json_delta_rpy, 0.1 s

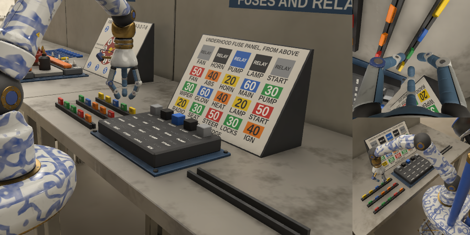R 505 251 949, 0 -1 -100, 100 0 0, 31, tips 0 -23 147, 20 12 147, -20 12 147. Base. Camera -113 -846 1258, 58 76 -29, 80 -60 3

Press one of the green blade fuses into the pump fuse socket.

{}
